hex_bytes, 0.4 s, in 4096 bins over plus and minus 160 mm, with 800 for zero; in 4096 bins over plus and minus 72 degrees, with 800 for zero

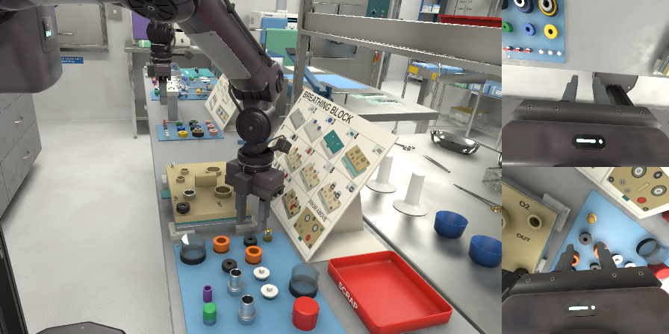R 23 404 646, 0 100 -1, 79 0 -61, 43. L -271 300 1197, 0 100 0, 28 0 -96, 27. Base. Camera 1321, 2 40 92, 100 -6 0

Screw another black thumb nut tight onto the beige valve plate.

80280587E8027FC7F79D0800800800800800800C19800800800
